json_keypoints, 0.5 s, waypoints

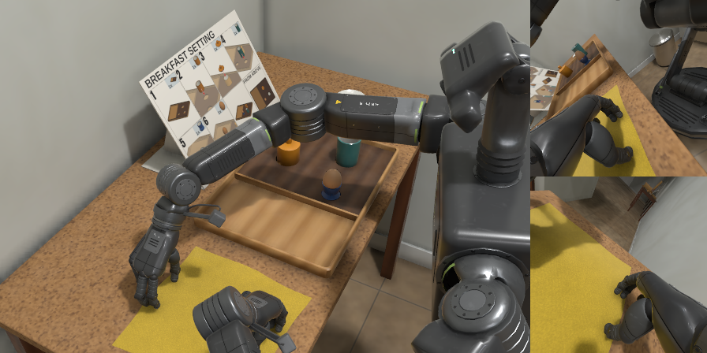R 591 71 815, 0 1 -100, 29 96 1, 54, tips 15 12 124, 24 81 126, 6 81 125, -10 40 66, -21 39 60. L 364 136 815, 0 -1 -100, 28 96 -1, 54, tips 15 -12 124, 24 -81 125, 6 -81 125, -10 -40 66, -21 -39 60. Base. Camera 227 711 1732, 17 -73 -66, -97 -23 0
{"right": {"points": [591.5, 70.2, 935.0, 580.8, 35.7, 814.7, 602.1, 107.0, 815.3], "thumb": [15.0, 11.8, 124.4], "index": [24.0, 81.2, 125.7], "middle": [6.3, 81.2, 125.1], "ring": [-10.0, 40.2, 66.3], "little": [-20.8, 39.0, 59.7]}, "left": {"points": [364.4, 137.2, 934.7, 374.9, 171.7, 814.5, 353.9, 100.8, 815.0], "thumb": [15.2, -12.2, 124.4], "index": [23.7, -81.0, 125.4], "middle": [6.5, -81.2, 125.2], "ring": [-10.0, -40.3, 66.3], "little": [-21.5, -39.1, 60.0]}, "base": [0.0, 0.0, 0.000]}

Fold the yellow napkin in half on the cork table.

{"right": {"points": [591.6, 70.2, 933.0, 584.1, 46.5, 812.8, 598.9, 96.2, 813.2], "thumb": [14.8, 23.9, 124.4], "index": [24.0, 69.1, 125.7], "middle": [6.3, 69.5, 125.1], "ring": [-10.1, 40.5, 65.5], "little": [-20.7, 39.2, 59.2]}, "left": {"points": [364.2, 137.4, 931.8, 371.6, 161.6, 811.6, 356.8, 111.6, 811.9], "thumb": [15.1, -23.8, 124.4], "index": [23.6, -69.3, 125.4], "middle": [6.5, -69.3, 125.2], "ring": [-9.9, -40.3, 65.5], "little": [-21.3, -39.1, 60.1]}, "base": [-0.2, -0.1, 0.000]}
